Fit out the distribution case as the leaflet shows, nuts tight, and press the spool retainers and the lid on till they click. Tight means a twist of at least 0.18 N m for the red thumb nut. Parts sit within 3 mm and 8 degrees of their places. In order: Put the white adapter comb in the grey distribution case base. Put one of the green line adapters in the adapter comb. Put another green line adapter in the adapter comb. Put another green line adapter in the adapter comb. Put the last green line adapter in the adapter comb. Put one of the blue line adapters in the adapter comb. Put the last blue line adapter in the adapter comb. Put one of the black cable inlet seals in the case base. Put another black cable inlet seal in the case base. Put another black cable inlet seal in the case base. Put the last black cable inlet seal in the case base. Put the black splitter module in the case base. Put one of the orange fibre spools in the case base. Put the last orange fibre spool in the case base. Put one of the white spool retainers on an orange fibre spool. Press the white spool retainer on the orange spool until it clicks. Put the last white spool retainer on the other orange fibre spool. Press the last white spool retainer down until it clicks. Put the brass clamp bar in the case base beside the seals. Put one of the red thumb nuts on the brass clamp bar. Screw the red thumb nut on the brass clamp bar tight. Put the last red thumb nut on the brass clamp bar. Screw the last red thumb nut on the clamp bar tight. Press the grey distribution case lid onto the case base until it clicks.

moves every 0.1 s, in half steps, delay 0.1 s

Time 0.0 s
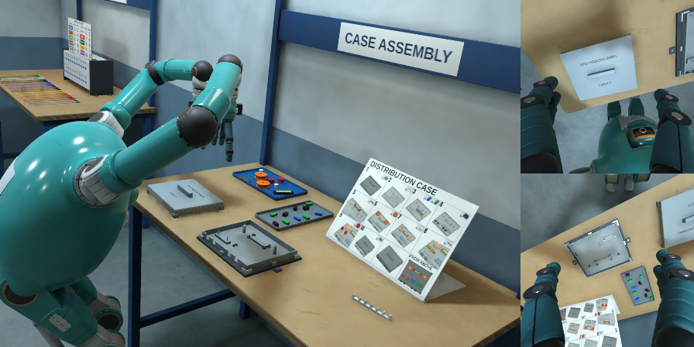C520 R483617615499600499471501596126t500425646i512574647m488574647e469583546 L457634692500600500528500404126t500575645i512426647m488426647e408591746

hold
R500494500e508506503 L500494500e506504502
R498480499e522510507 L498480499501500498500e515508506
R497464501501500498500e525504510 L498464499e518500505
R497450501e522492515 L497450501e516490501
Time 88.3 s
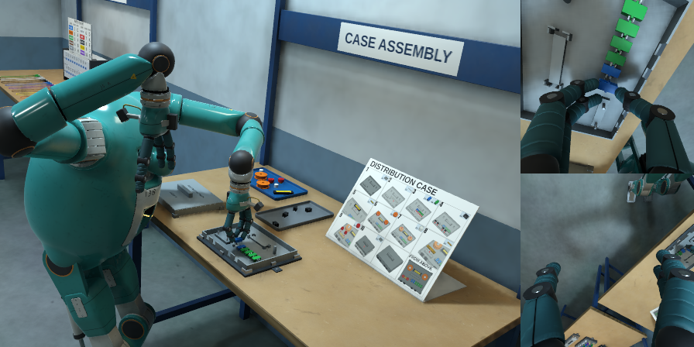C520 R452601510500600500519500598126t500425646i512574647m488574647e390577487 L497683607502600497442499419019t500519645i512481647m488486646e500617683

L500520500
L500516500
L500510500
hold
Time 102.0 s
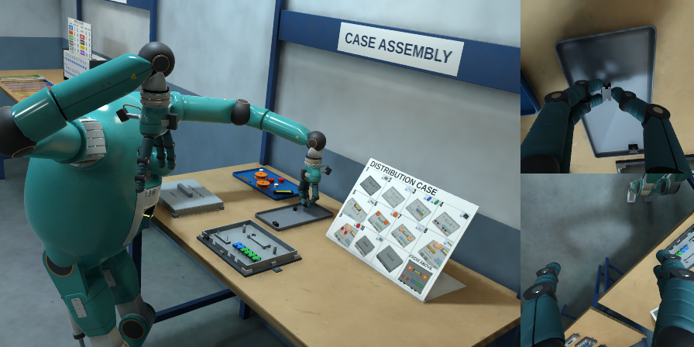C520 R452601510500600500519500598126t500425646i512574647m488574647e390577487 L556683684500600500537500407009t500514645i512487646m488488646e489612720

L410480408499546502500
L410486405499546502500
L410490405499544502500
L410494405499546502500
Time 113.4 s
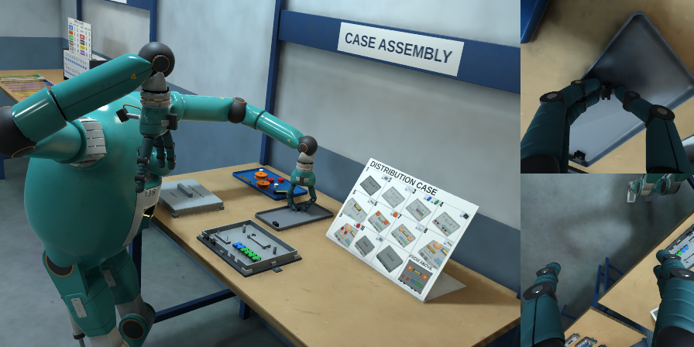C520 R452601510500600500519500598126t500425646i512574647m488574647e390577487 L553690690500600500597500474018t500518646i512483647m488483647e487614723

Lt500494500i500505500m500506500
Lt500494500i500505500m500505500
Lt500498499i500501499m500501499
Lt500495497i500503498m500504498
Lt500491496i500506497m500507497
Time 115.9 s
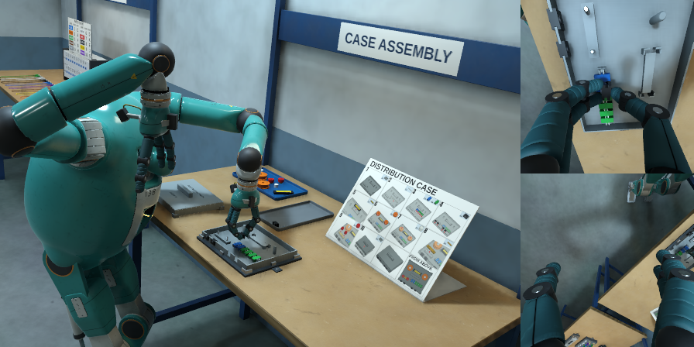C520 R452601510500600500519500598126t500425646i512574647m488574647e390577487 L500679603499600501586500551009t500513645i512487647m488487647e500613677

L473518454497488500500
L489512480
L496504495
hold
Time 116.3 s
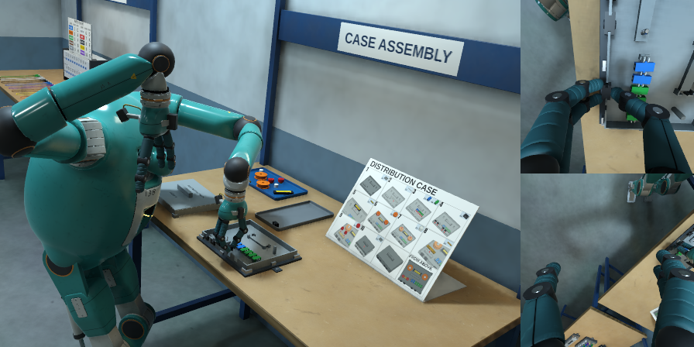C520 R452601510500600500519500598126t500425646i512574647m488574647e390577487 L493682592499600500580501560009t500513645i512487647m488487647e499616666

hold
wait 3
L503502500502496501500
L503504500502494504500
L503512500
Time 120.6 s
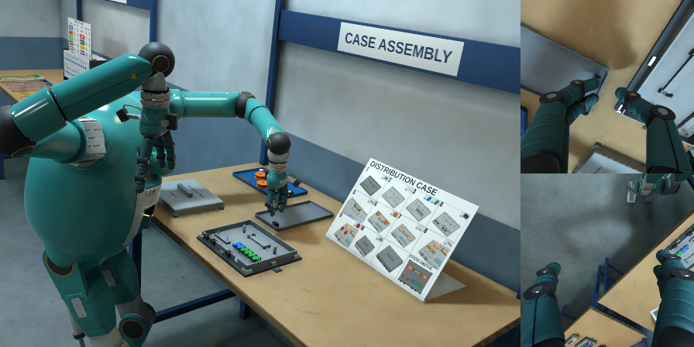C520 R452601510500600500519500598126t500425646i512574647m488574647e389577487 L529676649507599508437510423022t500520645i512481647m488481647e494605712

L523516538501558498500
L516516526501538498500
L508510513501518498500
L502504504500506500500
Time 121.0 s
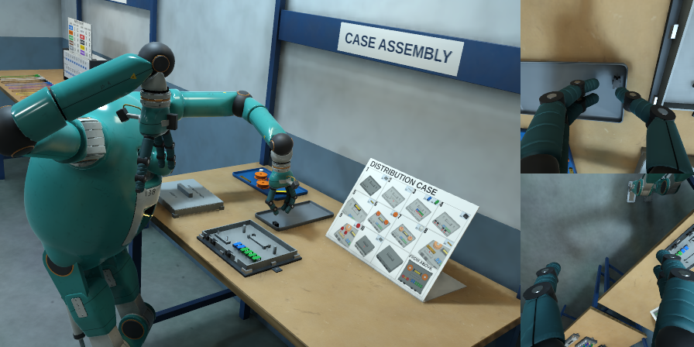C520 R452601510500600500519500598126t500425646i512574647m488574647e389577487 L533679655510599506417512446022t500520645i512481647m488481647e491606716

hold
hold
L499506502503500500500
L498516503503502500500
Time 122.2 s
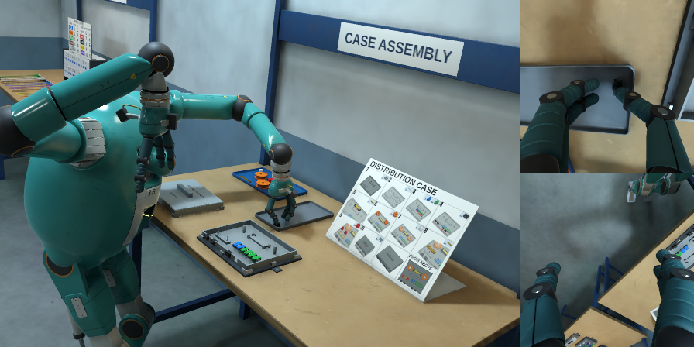C520 R452601510500600500519500598126t500425646i512574647m488574647e389577487 L534687657510599507416512448022t500520645i512481647m488481647e492610716

L518502513
L514498508
L507484505
L498472499498500503500
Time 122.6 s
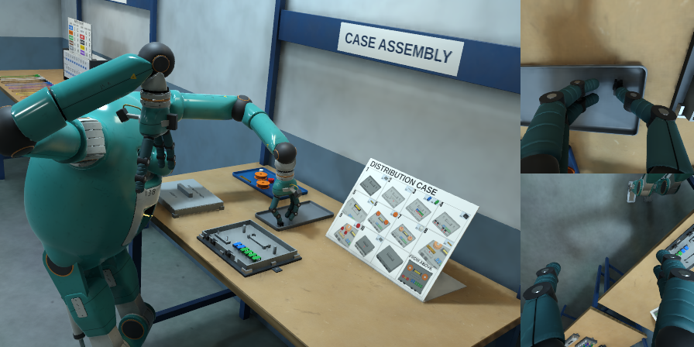C520 R452601510500600500519500598126t500425646i512574647m488574647e389577487 L537686659510599507416512448022t500520645i512481647m488481647e492609716

L487476491492500511500
L482492487487500518500
L487500491491500513500
hold
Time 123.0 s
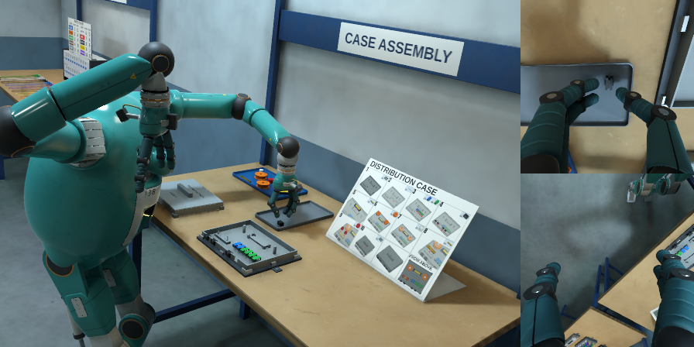C520 R452601510500600500519500598126t500425646i512574647m488574647e389577487 L534683657501600501415501447022t500520645i512481647m488481647e491608717

hold
hold
L500506500
L500516500
L499526502500502503500
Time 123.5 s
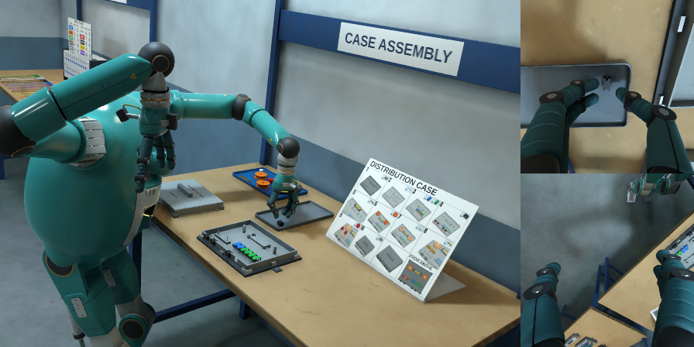C520 R452601510500600500519500598126t500425646i512574647m488574647e389577487 L534684656500600500415500447022t500520645i512481647m488481647e491609716

L499532502
L500528500500500500500
L500520500
hold
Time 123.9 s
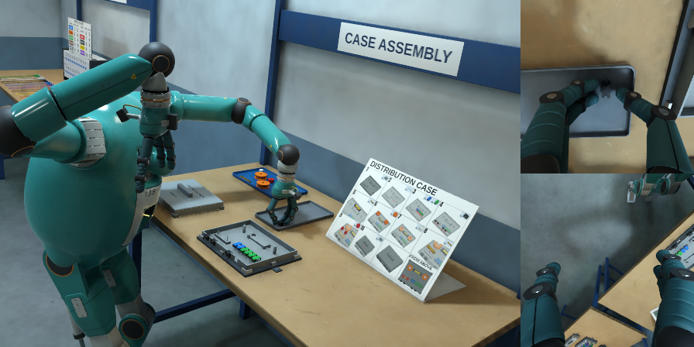C520 R452601510500600500519500598126t500425646i512574647m488574647e389577487 L534690657500600500415500448022t500520645i512481647m488481647e491612716

L500502500
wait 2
Lt500496500i500505500m500505500
hold
Lt500496500i500505500m500505500
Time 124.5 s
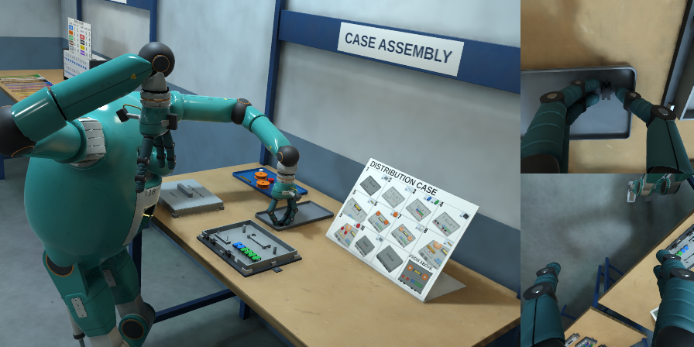C520 R452601510500600500519500598126t500425646i512574647m488574647e389577487 L534690657500600500415500448019t500519645i512483647m488483647e491613716

Lt500496500i500506500m500505500
Lt500496500i500506500m500505500
Lt500496500i500506500m500505500
Lt500498499i500502499m500502499
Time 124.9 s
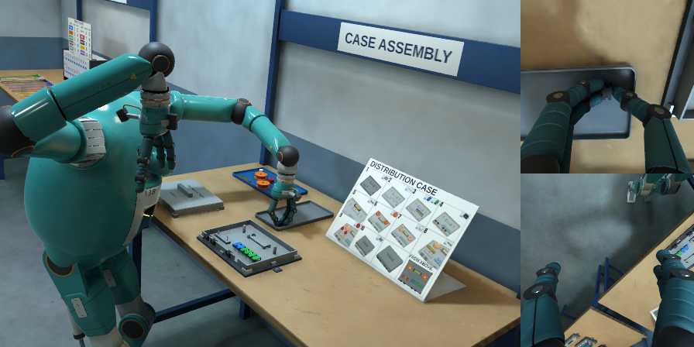C520 R452601510500600500519500598126t500425646i512574647m488574647e389577487 L534690657500600500415500448011t500516646i512488647m488487647e491613716

Lt500495498i500504498m500504498
L500502500t500491496i500507497m500506497
Lt500490496i500507497m500507497
L500490500t500489496i500508497m500508497
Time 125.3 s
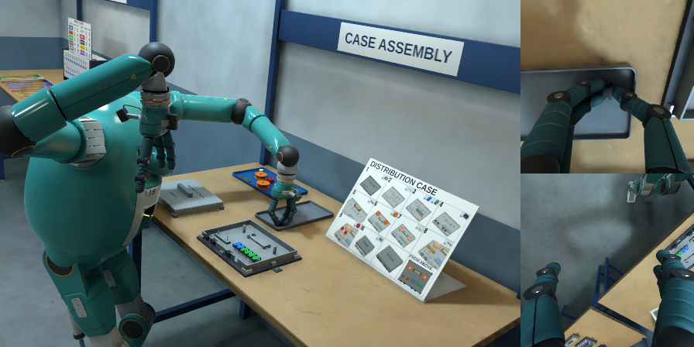C520 R452601510500600500519500598126t500425646i512574647m488574647e389577487 L534690657500600500415500448010t500515645i512488647m488488647e491613716

L498470496t500490496
L489456473e506474492
L472454439500498500500e515474471
L455464410500496500500
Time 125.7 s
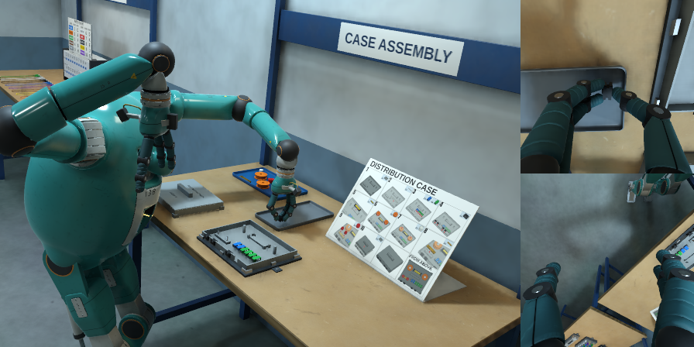C520 R452600510500600500519500598126t500425646i512574647m488574647e389577487 L531682650500600500415500447009t500514645i512489647m488488647e493608713

L448474396500496500500
L447484390500496500500
L449488389499496502500
L447492390499496502500
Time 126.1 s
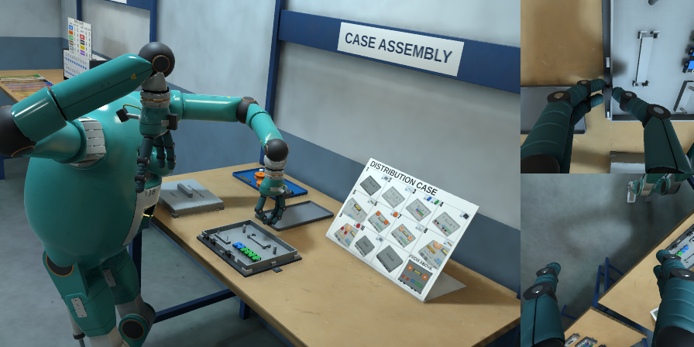C520 R452601510500600500519500598126t500425646i512574647m488574647e389577487 L521678630500600500417500445009t500514645i512489647m488488647e497608703

L447496390500496500500
L446500389500496500500
L446504389498496499500
L448508393498496499500
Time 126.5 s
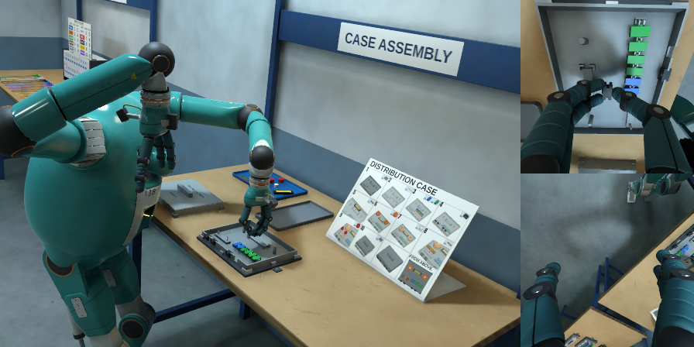C520 R452601510500600500519500598126t500425646i512574647m488574647e389577487 L507678603500600500419500442009t500514645i512489647m488488647e500610678

L452512398
L460516418500498500500
L473520445
L486516471497498500500
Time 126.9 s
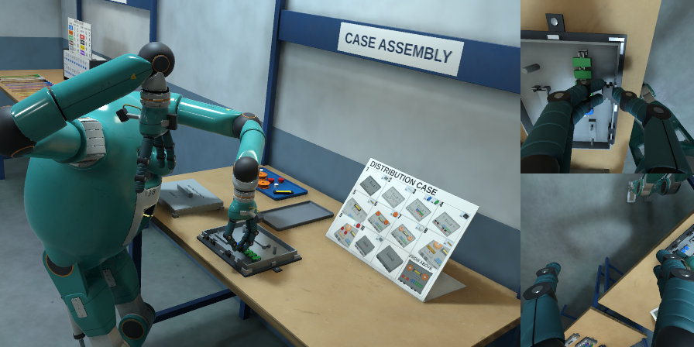C520 R452601510500600500519500598126t500425646i512574647m488574647e389577487 L499681587500600501419500441009t500514645i512489647m488488647e499612663

hold
L500502500
hold
hold
hold
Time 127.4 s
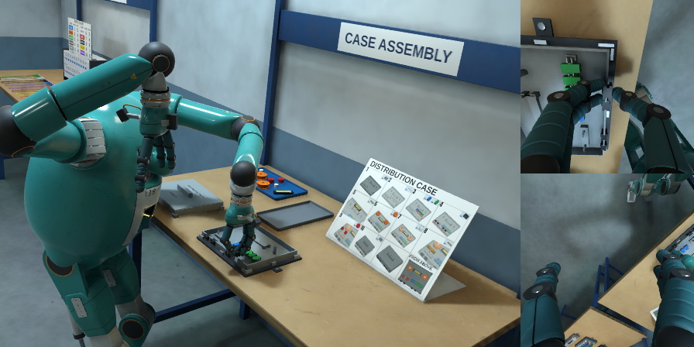C520 R452601510500600500519500598126t500425646i512574647m488574647e389577487 L498682584499600499420499440009t500514645i512489647m488488647e498614659

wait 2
L500502503500496500500
L500506503500494500500
L500512503
L500518500
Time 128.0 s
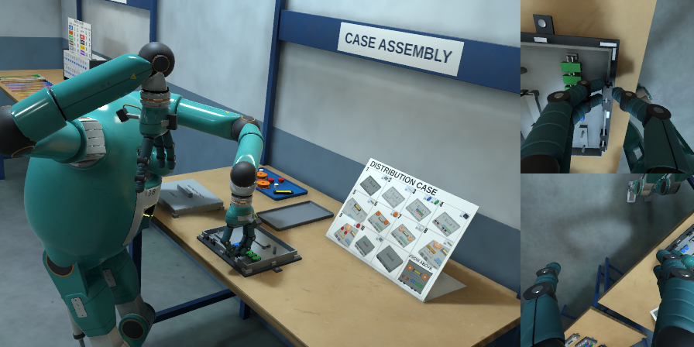C520 R452601510500600500519500598126t500425646i512574647m488574647e389577487 L498684585499600499422499438009t500514645i512489647m488488647e498615660

L500522500
L500520500
L500510500
L500504500
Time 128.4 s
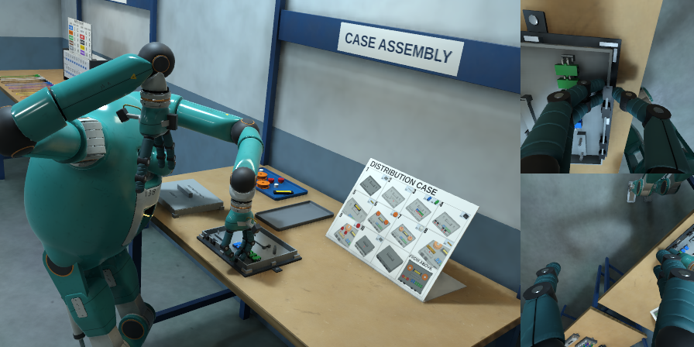C520 R452601510500600500519500598126t500425646i512574647m488574647e389577487 L498687585499600499422499438009t500514645i512489647m488488647e497617659

hold
hold
L500500500t500495499i500504499m500504499
Lt500501500i500501500m500501500
L500498500t500502500i500498500m500498500
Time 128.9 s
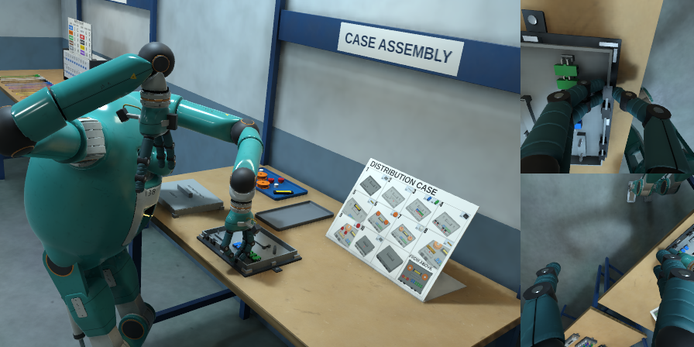C520 R452601510500600500519500598126t500425646i512574647m488574647e389577487 L498687585499600499422499438010t500515646i512488647m488488647e497617659

Lt500503500i500497500m500497500
L500496500t500503500i500496500m500496500
L500490503t500507500i500490500m500491500
L501476508500498500500t500506500
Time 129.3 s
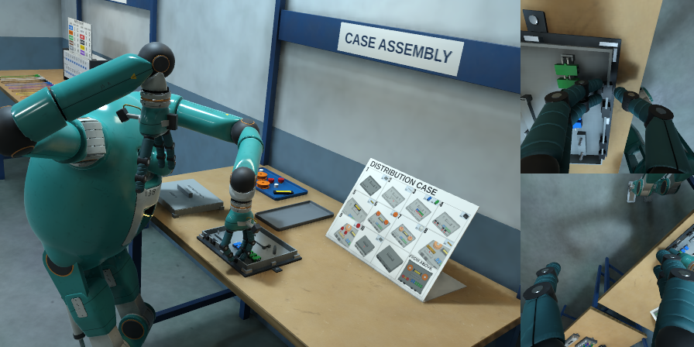C520 R452601510500600500519500598126t500425646i512574647m488574647e389577487 L498686585499600499422499438019t500519646i512484647m488484647e498616660

L507464522499494502500
L518464559500486500500
L528472600500478500500
L533482623500474500500e510476619
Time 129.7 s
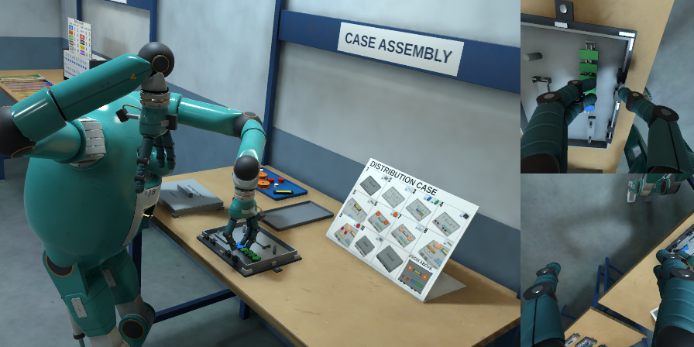C520 R452601510500600500519500598126t500425646i512574647m488574647e389577487 L501680594500600499426499432029t500524646i512477647m488478647e499613666

L536488627500472500500
L534490629502472501500
L536492627502472501500
L536494627502472501500
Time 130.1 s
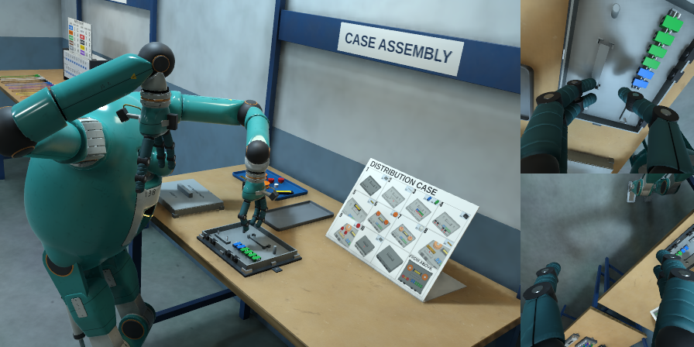C520 R452601510500600500519500598126t500425646i512574647m488574647e390577487 L509677622500600499442499418029t500524646i512477647m488478647e499608693

L536496627502472501500
L534498629502472501500
L536498630502472501500
L537498628502472501500
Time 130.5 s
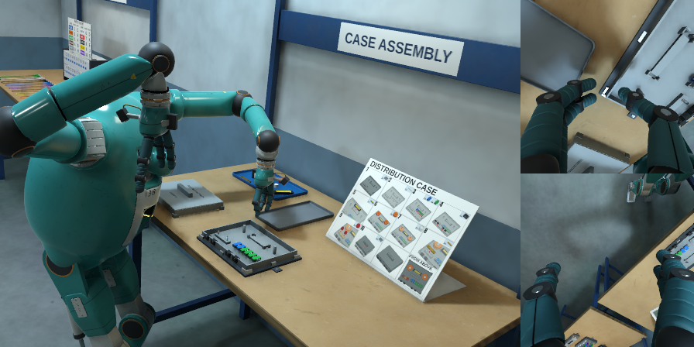C520 R452601510500600500519500598126t500425646i512574647m488574647e389577487 L518676653500600499463499407029t500524646i512477647m488478647e488605722

L537500628501474498500e448476571
L536502627501474498500
L536500627502472501500
L536500630502470501500
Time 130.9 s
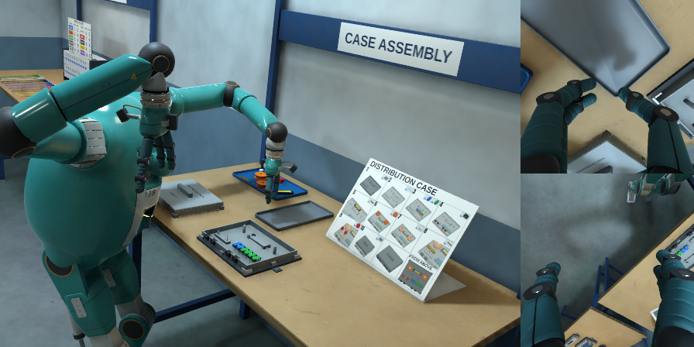C520 R452601510500600500519500598126t500425646i512574647m488574647e390577487 L526676681500600500483500401029t500524646i512477647m488478647e477601736

L536504630501472498500
L536506630501472498500
L536508627502472501500
L536510623502474501500
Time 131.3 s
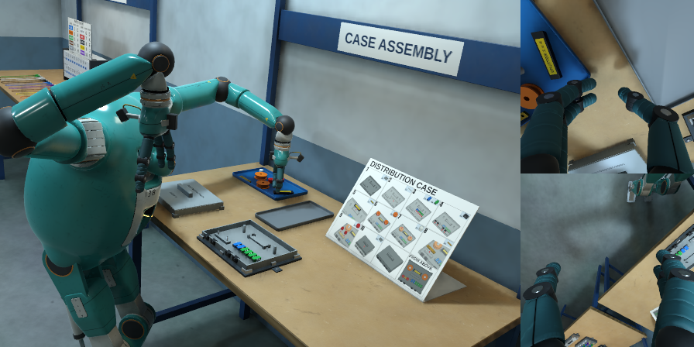C520 R452600510500600500519500598126t500425646i512574647m488574647e390577487 L534677709499600500505500400029t500524646i512477647m488478647e470600742

L533512613501476498500
L524516588501480498500e499504502
L514516556503488500500
L507510525
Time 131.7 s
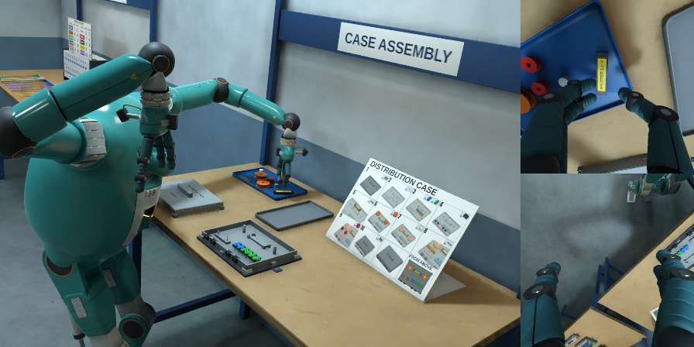C520 R452601510500600500519500598126t500425646i512574647m488574647e390577487 L539680728499600500519500402029t500524646i512477647m488478647e469601743

L503504507500498500500
hold
hold
hold
hold
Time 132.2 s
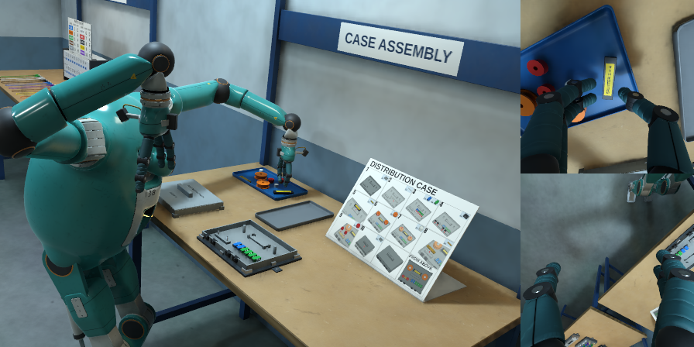C520 R452601510500600500519500598126t500425646i512574647m488574647e390577487 L540681729499600500519500402029t500524646i512477647m488478647e469601743

L500508497
L500520497501502498500
L501534496
L502540497500502500500
L503536500500502500500
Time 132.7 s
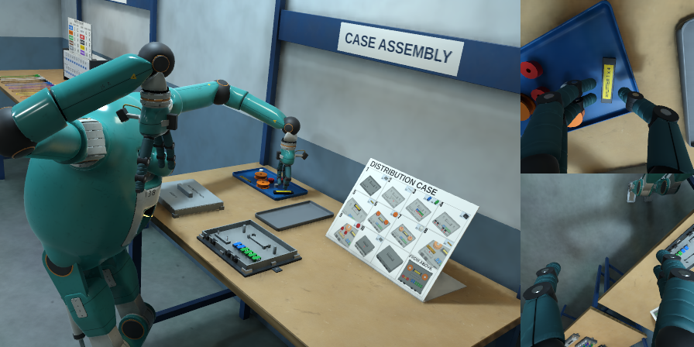C520 R452601510500600500519500598126t500425646i512574647m488574647e390577487 L540686728500600501518501402029t500524646i512477647m488478647e470604742

L500526500
hold
L500502500
hold
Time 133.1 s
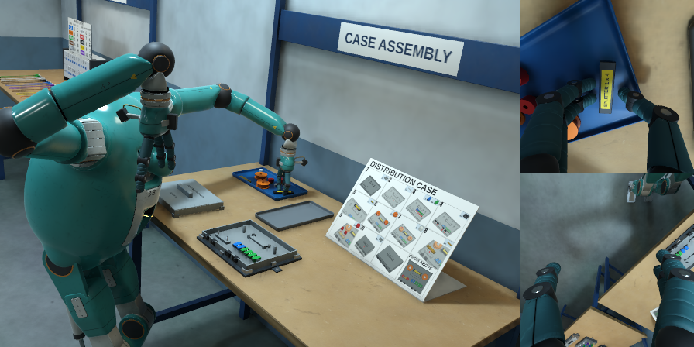C520 R452601510500600500519500598126t500425646i512574647m488574647e390577487 L540691728500600501518500402029t500524646i512477647m488478647e471606742

hold
Lt500495500i500506500m500506500
hold
Lt500495500i500506500
Lt500495500i500506500m500506500
Lt500495500i500506500m500506500
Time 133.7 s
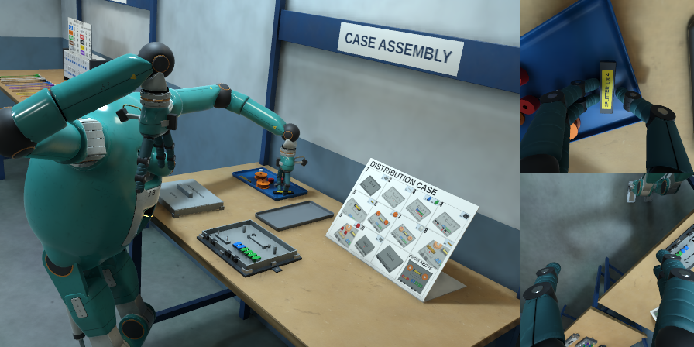C520 R452601510500600500519500598126t500425646i512574647m488574647e390577487 L540691728500600500518500402020t500519646i512482647m488483647e471606742

Lt500499500i500506500m500506500
Lt500497499i500503499m500503499
Lt500493497i500505497m500505497
Lt500488495i500507496m500506496
Lm500507497
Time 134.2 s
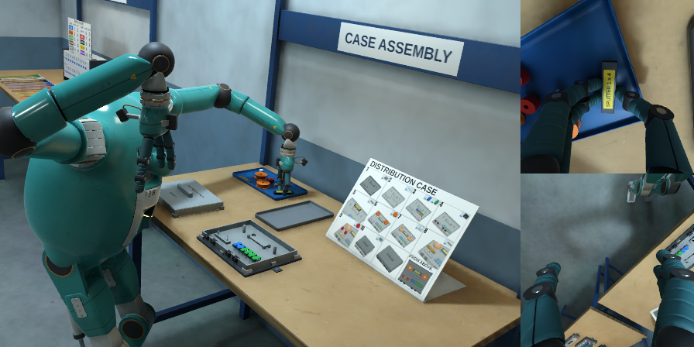C520 R452601510500600500519500598126t500425646i512574647m488574647e390577487 L540690728500600500518500402017t500519646i512485647m488485647e471606742

L498490499
L499470494500502500500i500508498
L494456467498510499500
L484458425500522500500
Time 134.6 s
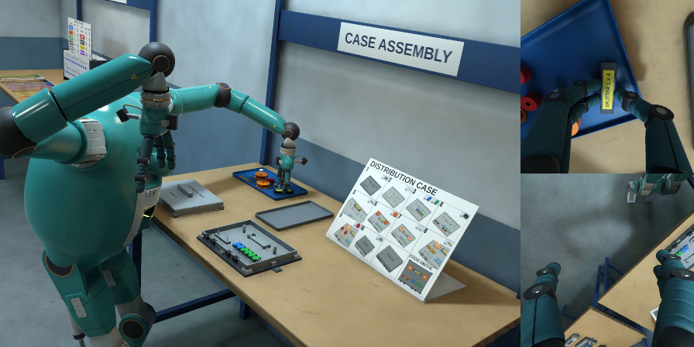C520 R452600510500600500519500598126t500425646i512574647m488574647e390577487 L540686727500600500516500401016t500517645i512485647m488485647e470603743

L476468395500530500500
L476476381500534500500
L474484377499534502500e526494477
L473488374499536502500
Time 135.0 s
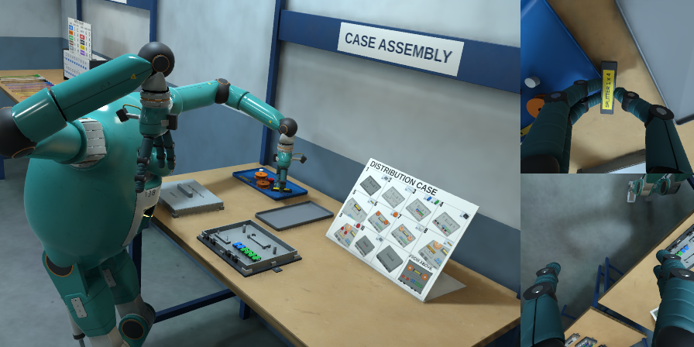C520 R452601510500600500519500598126t500425646i512574647m488574647e390577487 L535680704501600500494500400016t500517645i512485647m488485647e473601740

L472492376499536502500
L472496376499536502500
L473496374499536502500
L473496374499534502500
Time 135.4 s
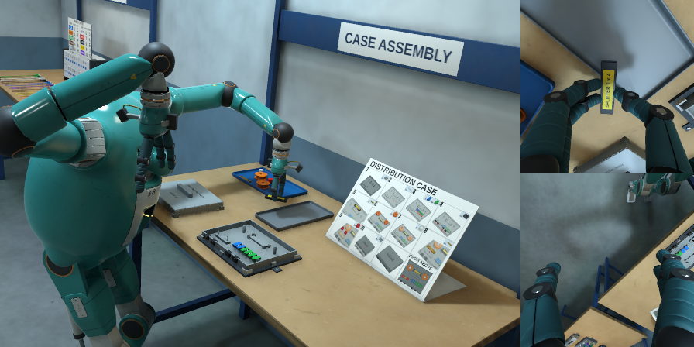C520 R452601510499600500519500598126t500425646i512574647m488574647e390577487 L529678681500600500470500405016t500517645i512485647m488485647e479602734

L472500376500534500500e550510432
L473500374500536500500
L473502374500536500500
L474506377499536502500
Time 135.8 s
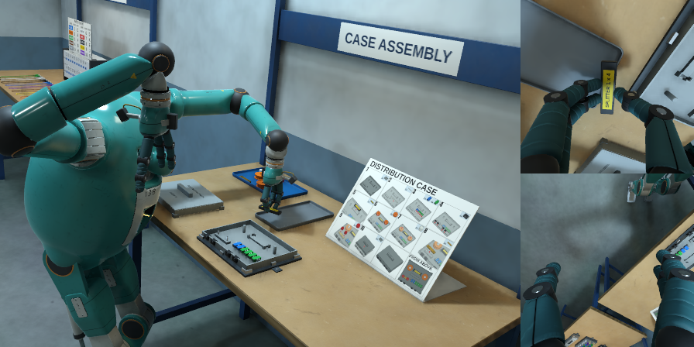C520 R452600510500600500519500598126t500425646i512574647m488574647e389577487 L523678653500600500446500416016t500517645i512485647m488485647e490605719

L474510380497534500500
L475512385498532499500
L479516405500528500500
L484518435500518500500
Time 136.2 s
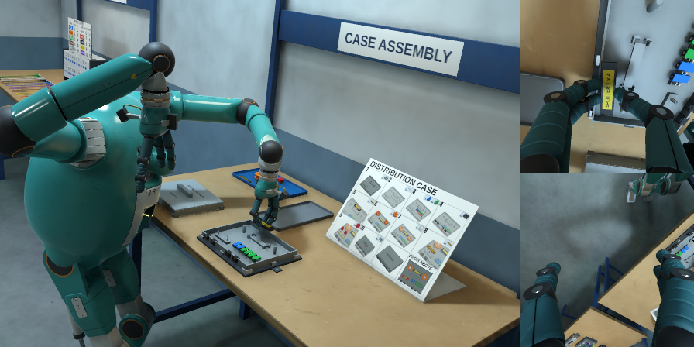C520 R452601510500600500519500598126t500425646i512574647m488574647e389577487 L516680624500600500424500435016t500517645i512485647m488485647e499611694

L492514465498510499500
L498506489
L498502499
hold
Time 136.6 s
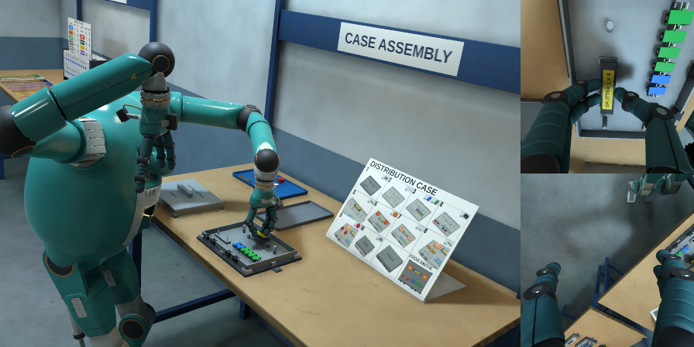C520 R452601510500600500519500598126t500425646i512574647m488574647e389577487 L515683618500600500420500440016t500517645i512485647m488485647e499612690

L500500500
hold
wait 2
L502504501500502500500
L502508504
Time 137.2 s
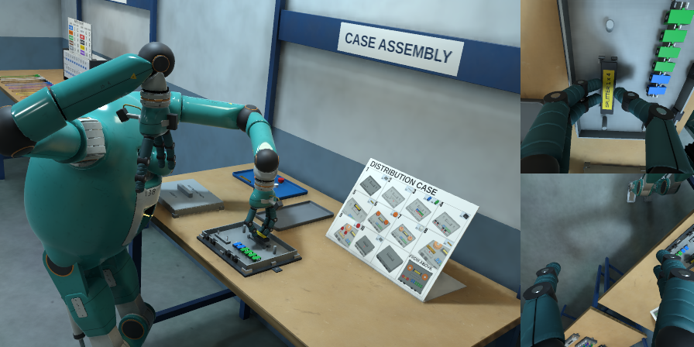C520 R452601510500600500519500598126t500425646i512574647m488574647e389577487 L515683618500600500420500440016t500517645i512485647m488485647e499612691

L500514503501502498500
L500516503
L500516500
L500512500
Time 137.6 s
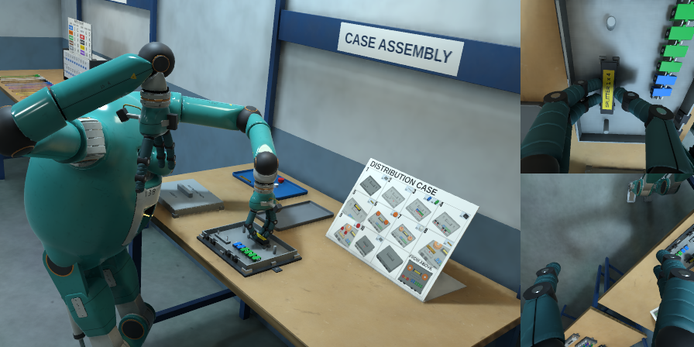C520 R452601510500600500519500598126t500425646i512574647m488574647e389577487 L515686618501600500419501441016t500517645i512485647m488485647e499614690

L500508500
hold
hold
L500500500t500495499i500504499m500504499
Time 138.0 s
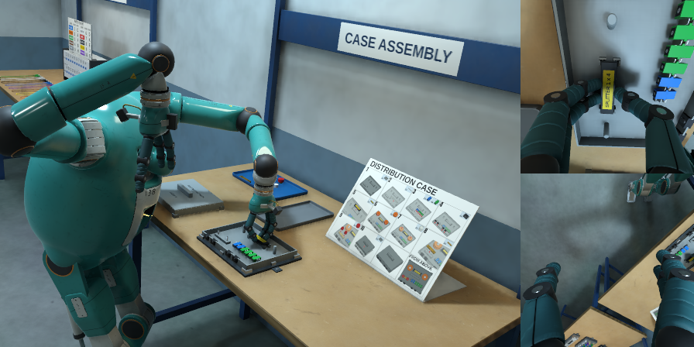C520 R452601510500600500519500598126t500425646i512574647m488574647e389577487 L515687618501600500419501441015t500517645i512485647m488485647e499614690

Lt500501500i500501500m500501500
Lt500502500i500498500m500498500
L500498500t500503500i500497500m500497500
L500496500t500503500i500496500m500496500
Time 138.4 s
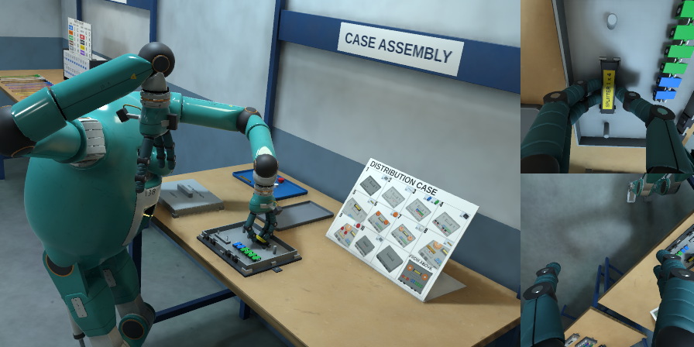C520 R452601510500600500519500598126t500425646i512574647m488574647e389577487 L515687618501600500419501441020t500520645i512483647m488483647e499614690

L500492500t500507500i500491500m500491500
L501478506t500515500i500484500m500484500
L500464517500496500500t500517500i500481499m500481500
L501464554500486500500
